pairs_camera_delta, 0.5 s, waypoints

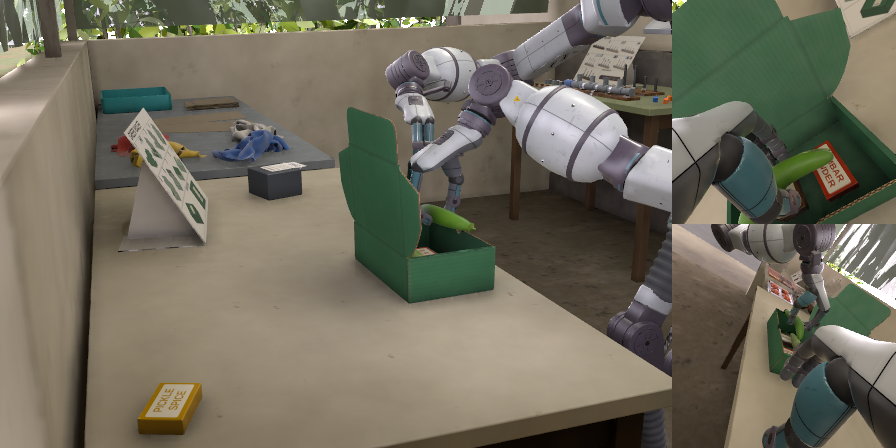R 201 -144 1743, 2 99 10, -2 11 -99, 68, tips 22 13 153, 30 102 155, 6 102 155. L 191 -24 1428, 5 96 28, 94 -14 30, 33, tips 22 -30 153, 30 -83 154, 6 -82 154. Base. Camera 1285, -3 -96 -28

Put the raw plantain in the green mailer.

R: position x=+0 y=+1 z=+0 grip=+1 thumb thumb_x=+0 thumb_y=-1 thumb_z=+0 index index_x=+0 index_y=+0 index_z=+0 middle middle_x=+0 middle_y=+1 middle_z=-1 | L: position x=+0 y=+59 z=+17 rotation rx=+3.0 ry=+2.2 rz=-7.9 grip=-14 thumb thumb_x=+1 thumb_y=-18 thumb_z=-4 index index_x=+0 index_y=+10 index_z=-3 middle middle_x=+0 middle_y=+7 middle_z=-2 | base forward=+0 left=+0 turn_left=+0.0
